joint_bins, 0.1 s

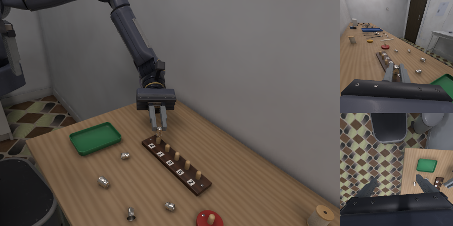R joints -35 42 6 81 -20 72 49, 442 59 242, 0 0 -100, 0 100 0, 110. L joints 58 61 27 78 57 47 41, 601 370 66, 74 -62 -27, -64 -77 0, 16. Torso joints 509. Camera 917 -24 460, -48 67 -57, 76 64 11

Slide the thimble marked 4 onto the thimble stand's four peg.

128 128 128 128 128 128 128 255 128 130 128 127 128 128 127 29 128
